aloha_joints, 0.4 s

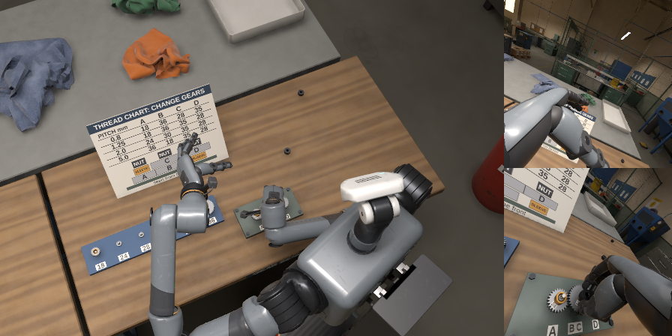R joints 3 11 -58 109 -29 -110 99, 395 -60 932, 0 0 -100, 65 -76 0, 21, tips 16 28 124, 25 65 125, 6 65 124, -14 42 56. L joints 23 61 5 127 -102 58 -103, 486 84 1363, 15 -88 -45, -99 -15 -4, 96, tips 17 13 122, 29 -106 123, 6 -107 125, -18 -107 121. Torso joints 798. Base. Camera -66 464 2581, 32 -31 -89, -69 -73 0
[0.405, 1.065, 0.085, 2.218, -1.786, 1.008, -1.803, 1.00, 0.017, 0.013, 0.122, 0.029, -0.106, 0.123, 0.006, -0.107, 0.125, -0.018, -0.107, 0.121, 0.055, 0.201, -1.007, 1.905, -0.500, -1.928, 1.735, 0.21, 0.016, 0.028, 0.124, 0.025, 0.065, 0.125, 0.006, 0.065, 0.124, -0.014, 0.042, 0.056, 0.798, 0.000, 0.000, 0.000]

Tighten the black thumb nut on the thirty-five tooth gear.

[0.405, 1.064, 0.083, 2.218, -1.787, 1.007, -1.804, 1.00, 0.017, 0.013, 0.122, 0.029, -0.106, 0.124, 0.006, -0.107, 0.125, -0.018, -0.107, 0.121, 0.074, 0.580, -1.071, 2.160, -0.286, -1.473, 1.290, 0.36, 0.016, 0.021, 0.124, 0.026, 0.072, 0.125, 0.006, 0.073, 0.124, -0.013, 0.040, 0.064, 0.798, 0.000, 0.000, 0.000]
